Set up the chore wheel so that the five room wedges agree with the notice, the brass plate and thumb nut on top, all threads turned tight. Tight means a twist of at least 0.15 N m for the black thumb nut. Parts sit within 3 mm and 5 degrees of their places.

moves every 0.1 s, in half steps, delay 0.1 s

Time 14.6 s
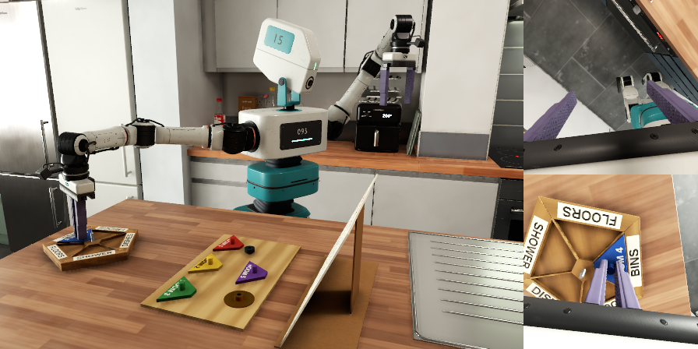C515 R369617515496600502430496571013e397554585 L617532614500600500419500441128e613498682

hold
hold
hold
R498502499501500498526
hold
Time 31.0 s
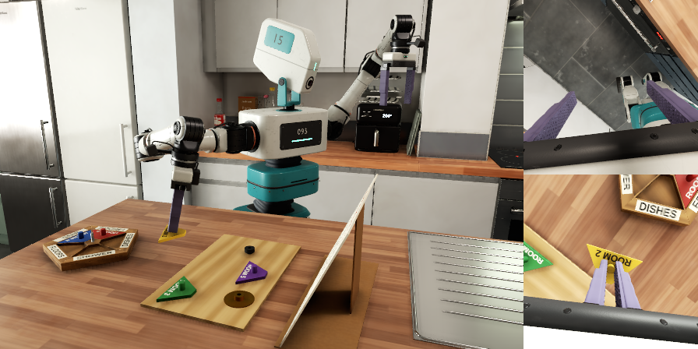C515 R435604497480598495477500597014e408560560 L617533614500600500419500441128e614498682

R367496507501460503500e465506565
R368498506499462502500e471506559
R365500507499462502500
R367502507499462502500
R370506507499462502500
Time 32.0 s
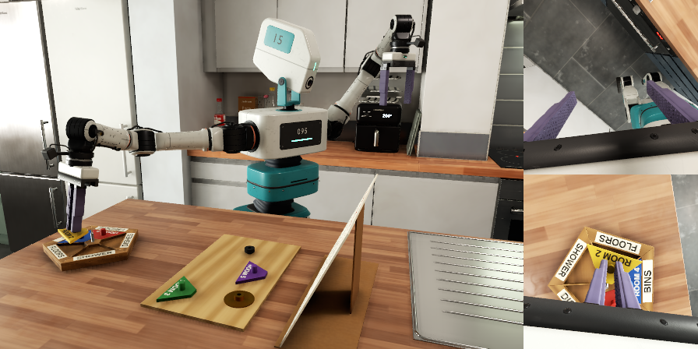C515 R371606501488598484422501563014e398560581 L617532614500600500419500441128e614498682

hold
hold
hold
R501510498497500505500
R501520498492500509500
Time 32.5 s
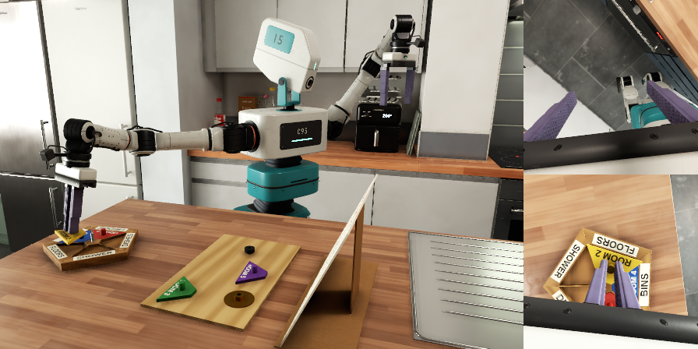C515 R370606500488598484421500562014e397560581 L617532614500600500419500441128e614498682

R500526500490500510500
R502528501491500508500
R502526501
R502520501
R502514501
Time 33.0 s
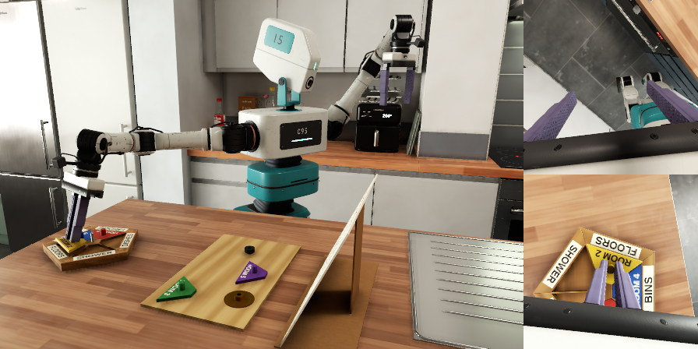C515 R370613500480595477421498562014e395562589 L617532614500600500419500441128e614498682

R502508501501500498500
R501506503506500494500
R500508500508500491500
R500508500508500491500
R500504500507500492500
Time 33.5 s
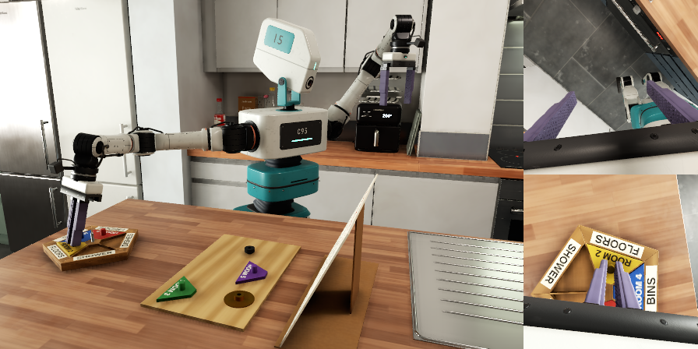C515 R370616500484597480421499562014e396562587 L617532614500600500419500441128e614498682

R500502500505500496500
hold
hold
R500502500500500500526
hold
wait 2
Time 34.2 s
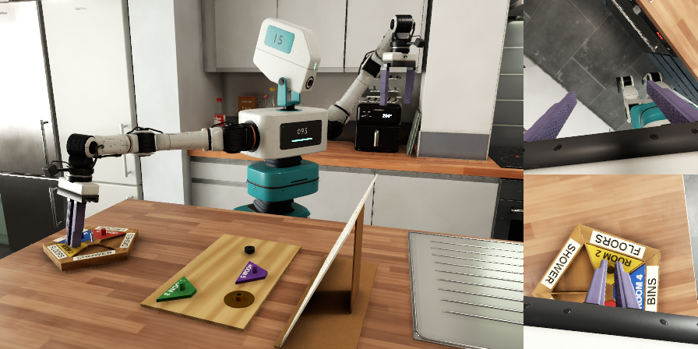C515 R370616500487598483421500562014e397561584 L617532614500600500419500441128e614498682

hold
hold
hold
hold
R504478498e502504492
R514456492500498500500
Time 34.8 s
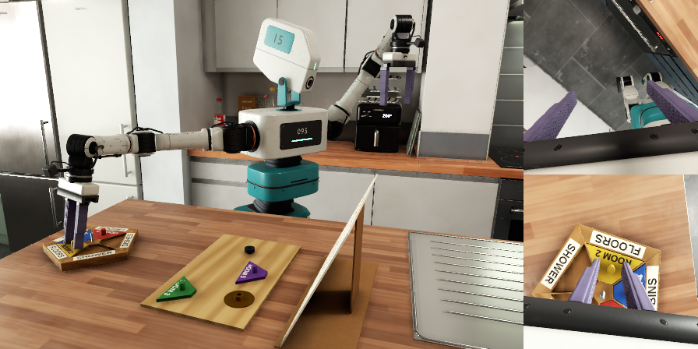C515 R370617500487598483421500562040e397561584 L617532614500600500419500441128e614498682

R545448473500488500500
R575452453502478501500
R596466440502472501500
R603482436500474500500
R605492436500476500500
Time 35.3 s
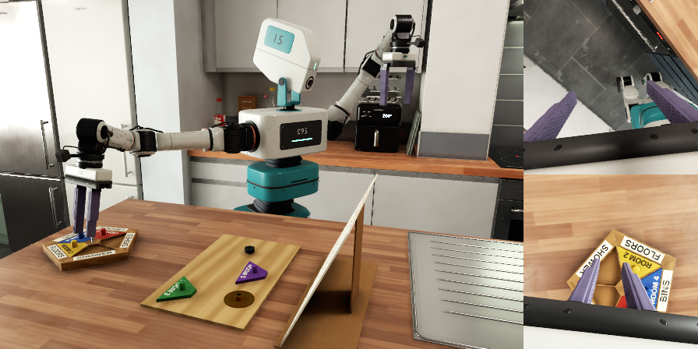C515 R385605491489598482413500550040e400560575 L617533614500600500419500441128e614498682

R605494436500478500500
R605498436500480500500
R604500435498480499500
R604502435498480499500
R605504436500482500500
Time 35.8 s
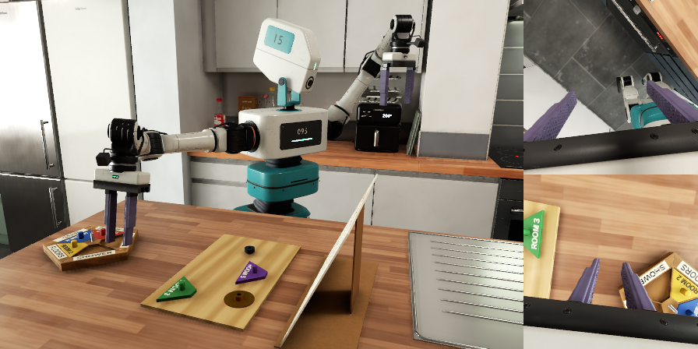C515 R414604474493598480405500531040e410559558 L617532614500600500419500441128e614498682

R605506436500482500500
R605510436498482499500e568494440 Le498500499
R603514436498482499500
R595514441498484499500
R570520457499488502500
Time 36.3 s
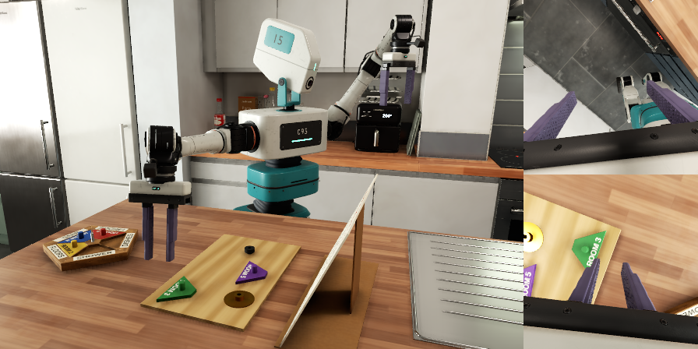C515 R443606456497598480401500514040e429559540 L617533614500600500419500441128e613498682

R541520473497492501500
R518512489498496499500
hold
R501500498
hold
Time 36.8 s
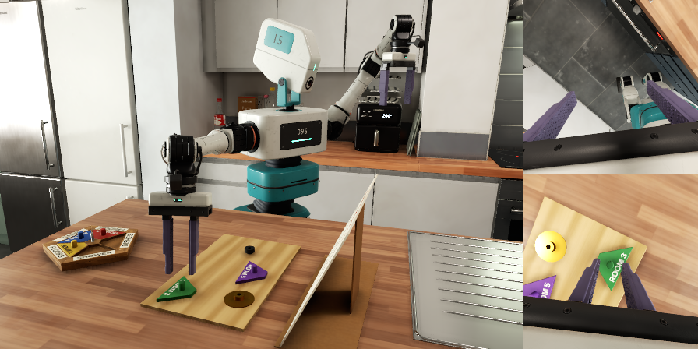C515 R453610450499598480400500507040e438559535 L617532614500600500419500441128e613498682

R500500500
hold
R499508502
R500518500
R500530500
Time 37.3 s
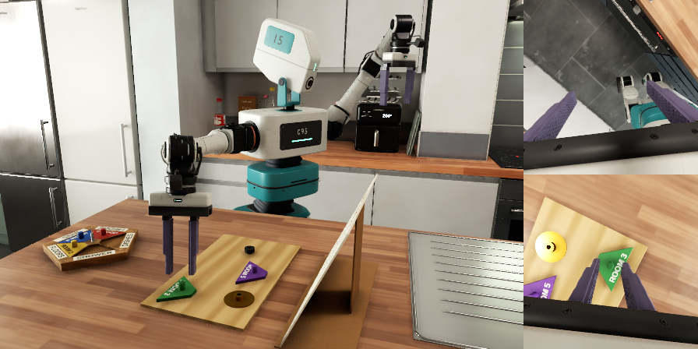C515 R453610450499598479400500507040e438560535 L617532614500600500419500441128e613498682

R498536499
R498530499
R500520500
R499510502
R499504502
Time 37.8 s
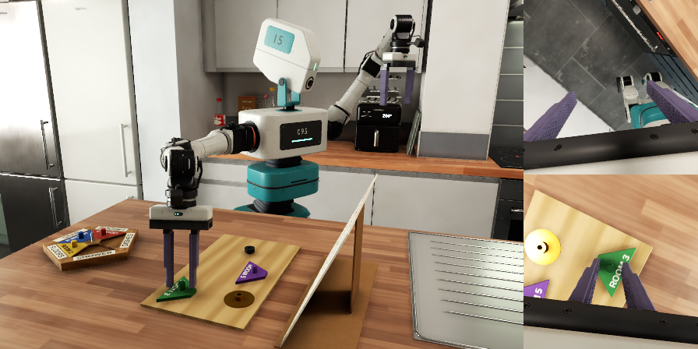C515 R453618449499598479400500507040e437562536 L617532614500600500419500441128e613498682

hold
hold
R501500498500500500460
hold
hold
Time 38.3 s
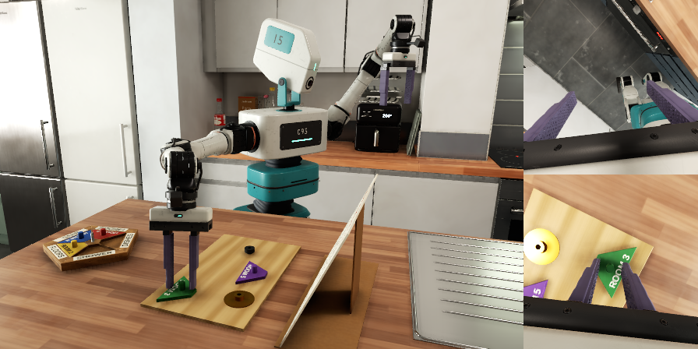C515 R453618450499598479400500507040e437562536 L617532614500600500419500441128e613498682

hold
hold
hold
hold
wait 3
R498478503
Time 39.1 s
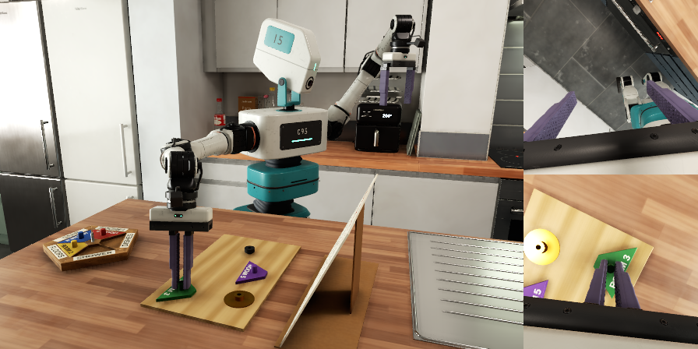C515 R453618449499598479400500507013e437562536 L617532614500600500419500441128e613498682

R493456508500504500500
R481452517500526500500
R471460527500550500500
R462472534500564500500
R458480538502568501500
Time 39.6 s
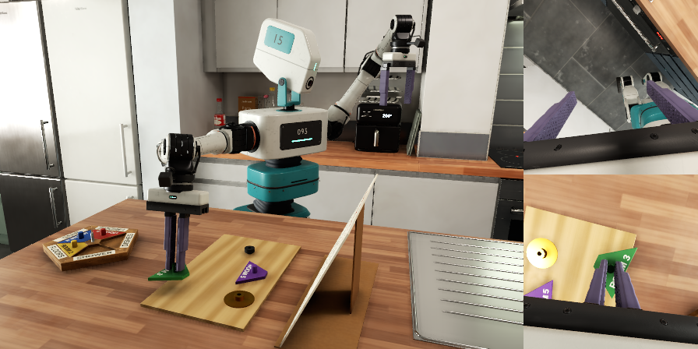C515 R448608454493598480405500532013e434560537 L617533614500600500419500441128e613498682

R456486542503568499500
R454486545500570500500
R451488550500570500500
R447490553502568501500
R446492555503568499500
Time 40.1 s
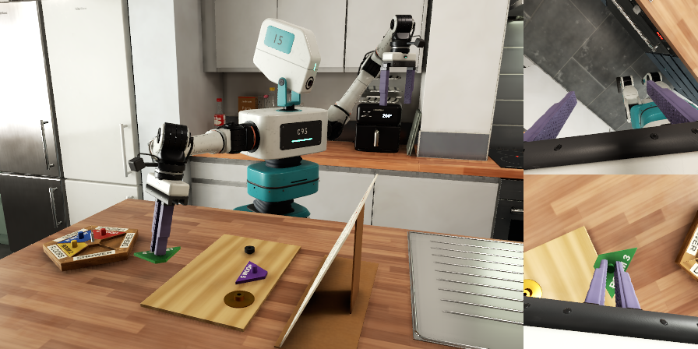C515 R436604466482598488445500583013e426560542 L617532614500600500419500441128e613498682

R445494556501570498500
R441496559500570500500
R439496562500568500500
R440496565500568500500
R442496562503564499500
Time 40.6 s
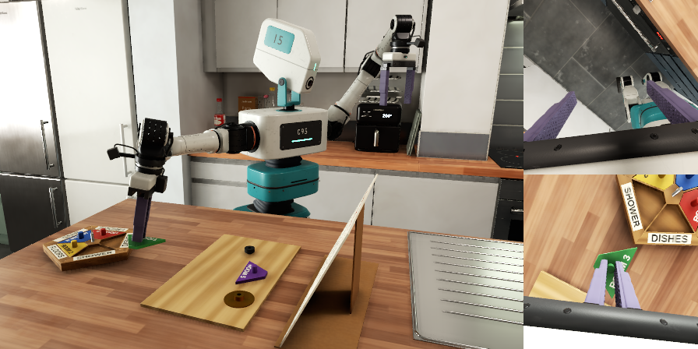C515 R420603482479598501507501600013e417560550 L617533614500600500419500441128e613498682

R459498544503546499500
R477502524500526500500
R486502517500516500500
R487502515500514500500
R485500514500514500500
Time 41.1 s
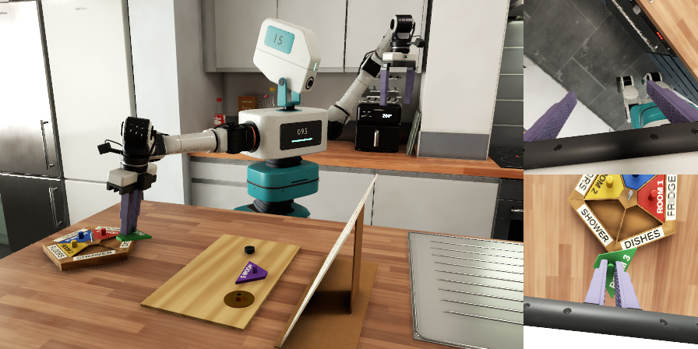C515 R411603492481598508539500592013e411560556 L617533614500600500419500441128e613498682

R485498514502516501500
R488498514500516500500e495494509
R488498514500514500500e490488513 Le502498501
R483500518500516500500
R466502536500536500500
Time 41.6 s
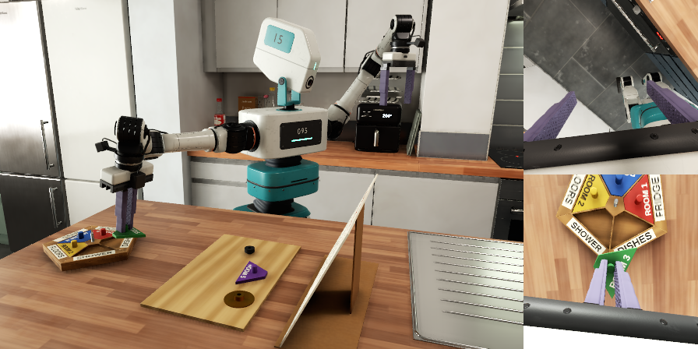C515 R407603496482598511552500586013e409558559 L617532614500600500419500441128e614498682

R449504554500556500500
R441508563500566500500
R446512559500564500500e476464551
R462514543500548500500e485462540
R478514522500530500500e493474524
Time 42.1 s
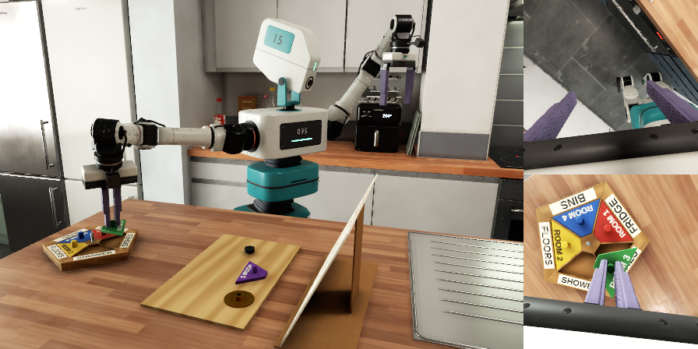C515 R394605510489598518588500548013e403553570 L617533614500600500419500441128e614498682

R491510508
R496504502500504500500
hold
hold
R500508500501498494500
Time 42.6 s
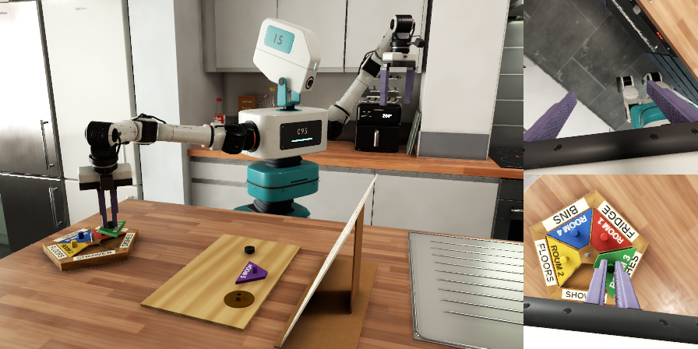C515 R392606512492598519592500540013e402549573 L617533614500600500419500441128e614498682

R500518500501498489500
R500526500501500487500
R500528500501500487500
R500524500500500491500
R498520499
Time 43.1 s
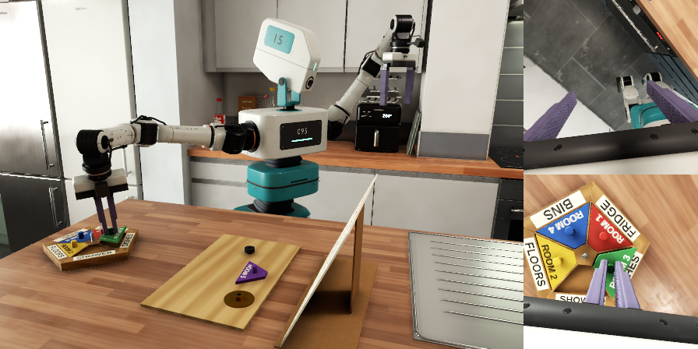C515 R392612512501598520591490540013e402550573 L617532614500600500419500441128e614498682

R498514499
R496508500500500504500
R498506499500500509500
R500506500499500513500
R502506501498500512500
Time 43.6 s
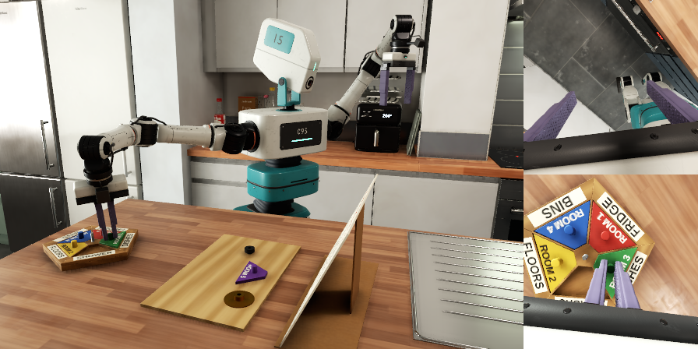C515 R392615512497598520591494540013e402550573 L617532614500600500419500441128e614498682

R502504501498500508500
R502502501500500504500
hold
hold
hold
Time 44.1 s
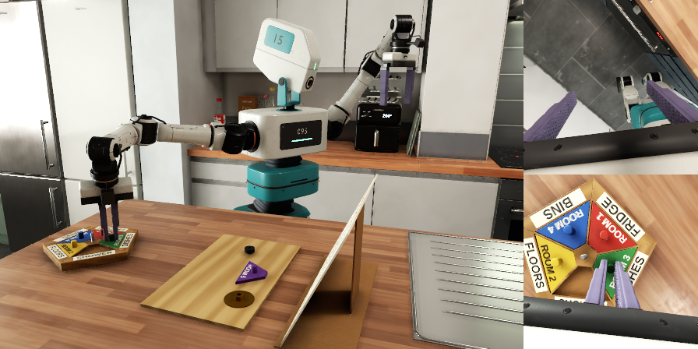C515 R392616512492598519592500540013e401549574 L617532614500600500419500441128e614498682

R500500500500500500526
hold
hold
hold
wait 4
R504478498
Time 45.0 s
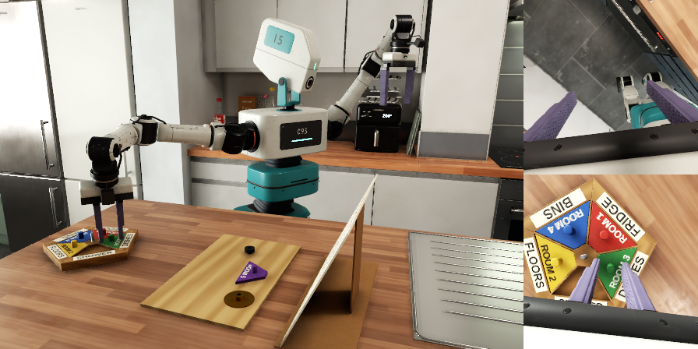C515 R392616512492598519592500540039e401549574 L617532614500600500419500441128e614498682

R515458494
R548450481497504498500
R583456467494508499500
R603468457492510498500
R612482453493510496500
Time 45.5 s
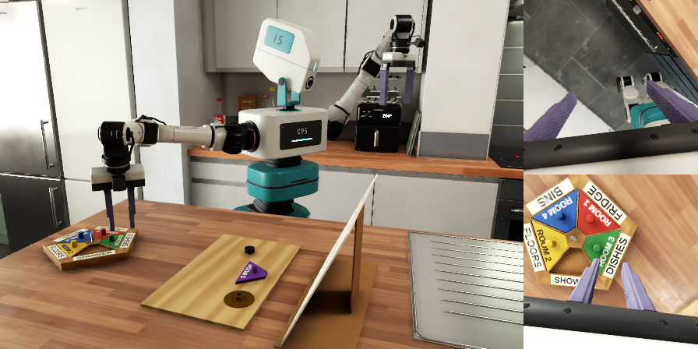C515 R405606506493599516593501537039e403550571 L617532614500600500419500441128e614498682

R612492453493508496500
R608496455495506497500
R587496464495506497500
R563500474
R550502480497502498500
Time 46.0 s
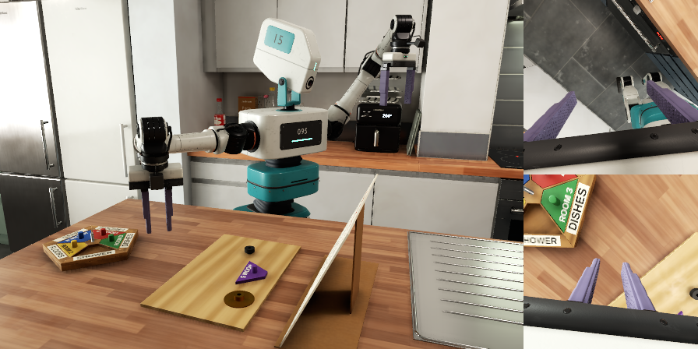C515 R432603495496599511595500530039e411559557 L617533614500600500419500441128e614498682

R549500479497502498500e523508476 Le498500499
R564500472497504498500e530506467
R592500460494506499500e548510451
R608504455496506500500e563512446
R612506453494506499500
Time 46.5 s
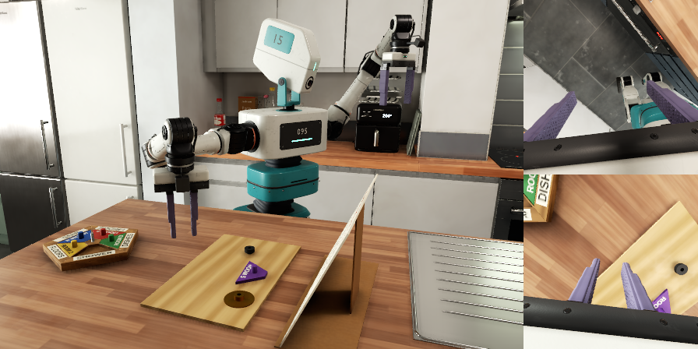C515 R451604487498600507596500527039e420562547 L617532614500600500419500441128e613498682

R612508453494506499500
R611510455494506499500e576498456
R611512455494506499500
R609514454492506498500
R591520462
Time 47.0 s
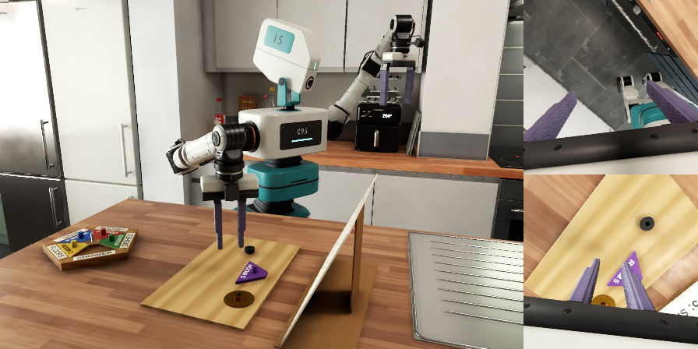C515 R481606475499600503598500521039e442563534 L617532614500600500419500441128e613498682

R560520474497502498500
R530516487497502498500
R509508496
R501502498
hold
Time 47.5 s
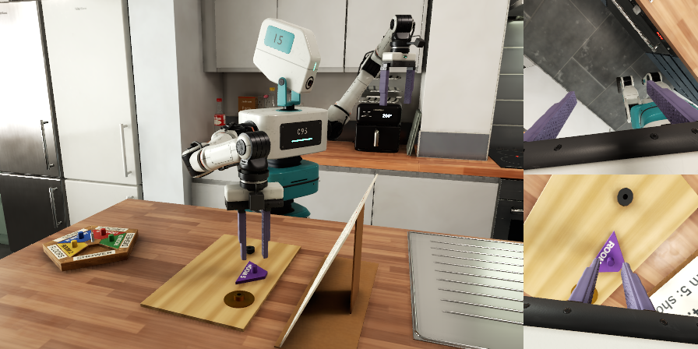C515 R493610470500600500598500519039e454564530 L617532614500600500419500441128e613498682

hold
R500510500
R500520500
R498530499
R498534499
R500530500
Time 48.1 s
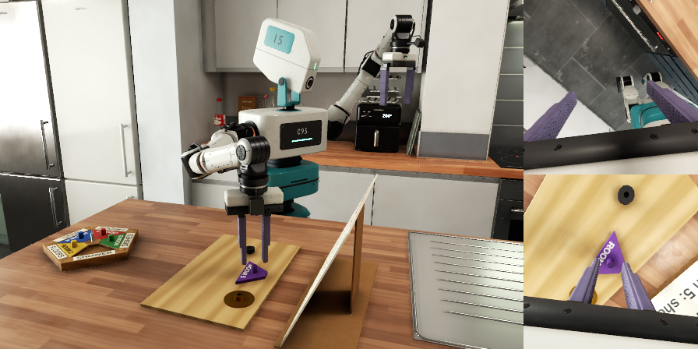C515 R493614470500600500598500519039e453566530 L617532614500600500419500441128e613498682

R500522500
R500512500
hold
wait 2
R500500500500500500460
hold
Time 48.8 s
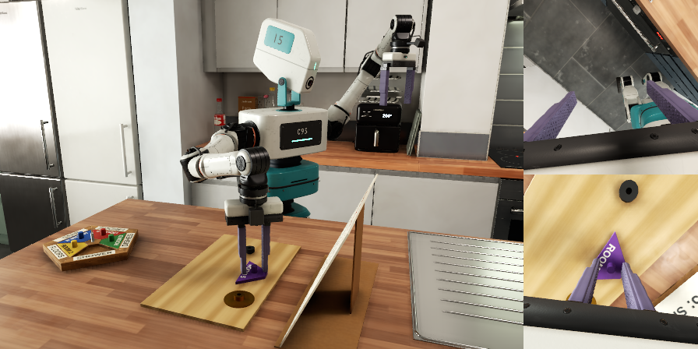C515 R493619470500600500598500519039e452568530 L617532614500600500419500441128e613498682

hold
hold
hold
hold
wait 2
R497478501
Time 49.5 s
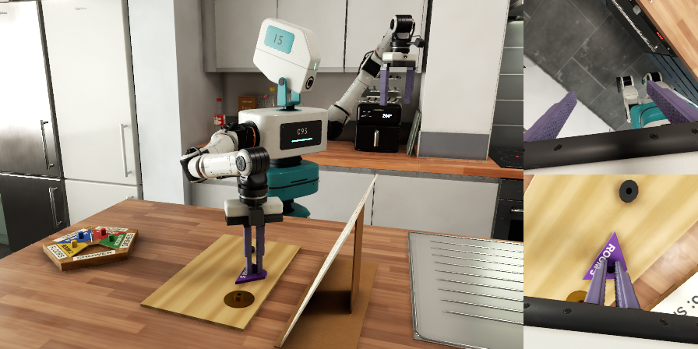C515 R493619470500600500598500519014e452568530 L617532614500600500419500441128e613498682

R487456502500496500500
R466450508500474500500
R445458515500450500500
R429468520500438500500
R418478523500432500500
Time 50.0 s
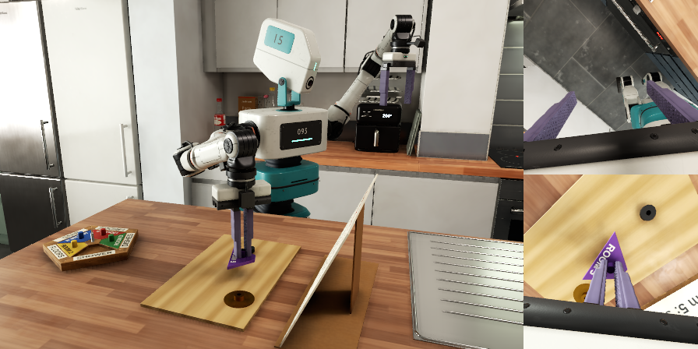C515 R484609472500600500590500543014e447564532 L617533614500600500419500441128e613498682

R411484523502432501500
R405486526502432501500
R397488527502432501500
R392490528500432500500
R387492530500432500500
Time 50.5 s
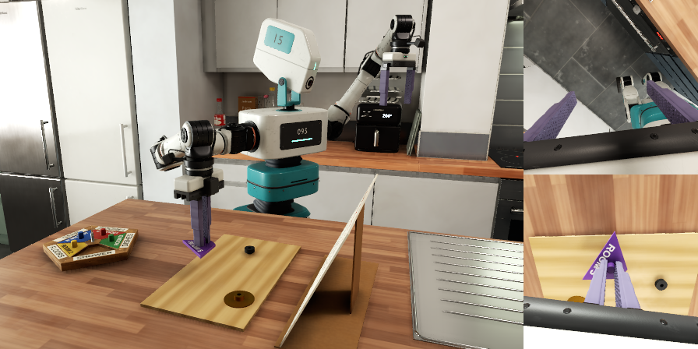C515 R458605479500600500546500589014e428562541 L617533614500600500419500441128e613498682

R383492532502432501500
R381494531502434501500
R381498531502436501500
R381500531502438501500
R379500531500440500500
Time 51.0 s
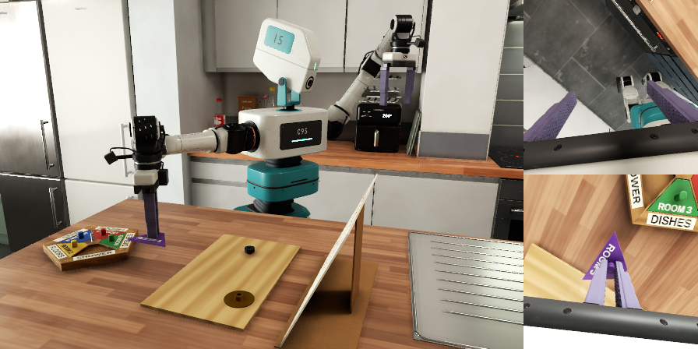C515 R426603487500600500486500599014e412560556 L617532614500600500419500441128e613498682

R381500531500440500500
R381504531499440502500
R384508531499440502500e481500530
R392512528501442503500
R422516520501456503500
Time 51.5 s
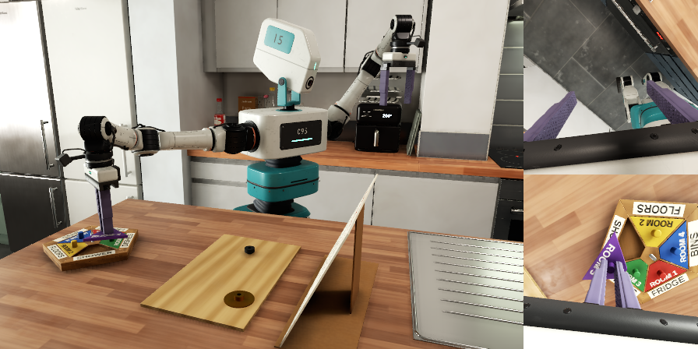C515 R394604496501600500435501576014e404557567 L617532614500600500419500441128e613498682

R456516512501472503500
R482510504
R496502500499496502500
hold
hold
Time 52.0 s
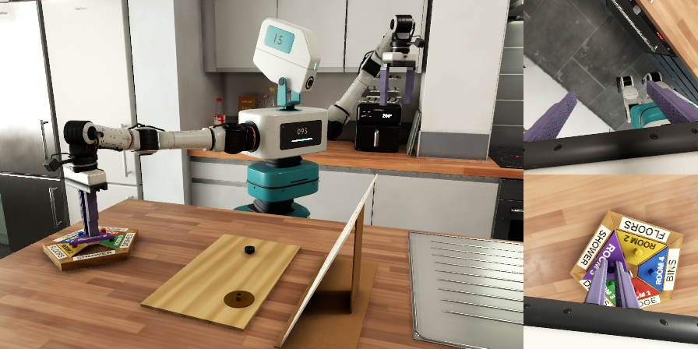C515 R385607498500600500423500563014e403557569 L617532614500600500419500441128e613498682

R501508498495500497500
R503518499490500494500
R503526499488500493500
R502528501488500493500
R500526500
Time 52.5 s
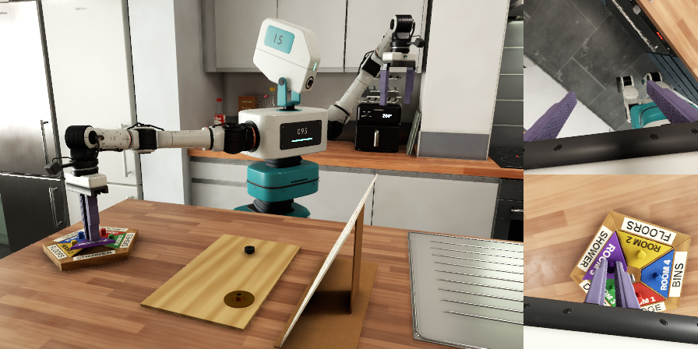C515 R385611498503600493423507563014e401557574 L617532614500600500419500441128e613498682

R500522500
R499514502
R498506503502500501500
R499504502507500504500
R500508500510500506500
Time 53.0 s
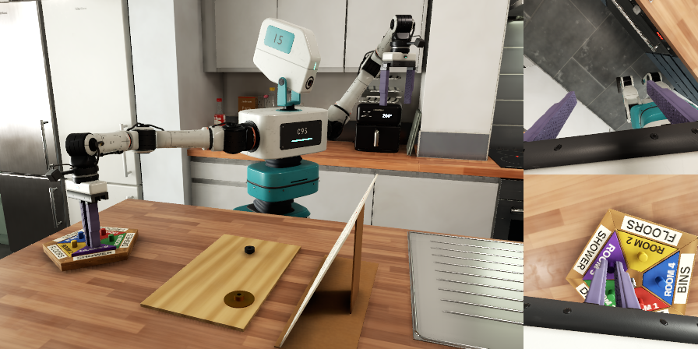C515 R385616498504600492423508563014e399557577 L617532614500600500419500441128e613498682

R501508498512500507500
R501504498509500505500
R503502499505500503500
hold
hold
